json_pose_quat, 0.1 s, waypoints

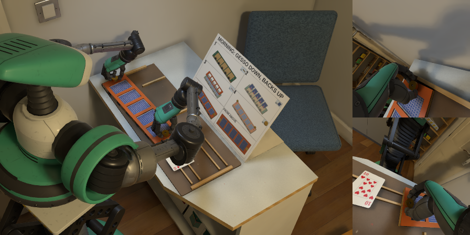R 457 -24 824, 0 -1 -100, -87 50 -1, 23, tips 14 27 125, 23 66 125, 6 65 126, -10 40 66, -21 39 60. L 541 344 825, 1 0 -100, 62 -78 0, 25, tips 15 -28 124, 24 -69 126, 6 -68 125, -10 -40 66, -21 -39 60. Base. Camera -325 -750 2099, 51 44 -74, 66 -75 1
{"right": {"position": [0.457, -0.024, 0.824], "rotation": [0.000, 0.500, -0.866, 0.003], "gripper": 0.023, "thumb": [0.014, 0.027, 0.125], "index": [0.023, 0.066, 0.125], "middle": [0.006, 0.065, 0.126], "ring": [-0.010, 0.040, 0.066], "little": [-0.021, 0.039, 0.060]}, "left": {"position": [0.541, 0.344, 0.825], "rotation": [0.000, -0.944, -0.329, -0.003], "gripper": 0.025, "thumb": [0.015, -0.028, 0.124], "index": [0.024, -0.069, 0.126], "middle": [0.006, -0.068, 0.125], "ring": [-0.010, -0.040, 0.066], "little": [-0.021, -0.039, 0.060]}, "base": [0.000, 0.000, 0.000]}

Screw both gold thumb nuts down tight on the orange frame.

{"right": {"position": [0.458, -0.024, 0.823], "rotation": [-0.001, 0.498, -0.867, 0.002], "gripper": 0.008, "thumb": [0.015, 0.030, 0.125], "index": [0.024, 0.067, 0.125], "middle": [0.006, 0.064, 0.125], "ring": [-0.010, 0.041, 0.065]}, "left": {"rotation": [-0.003, -0.946, -0.325, -0.002], "gripper": 0.023, "thumb": [0.015, -0.031, 0.124], "index": [0.024, -0.069, 0.125], "middle": [0.006, -0.067, 0.125]}}
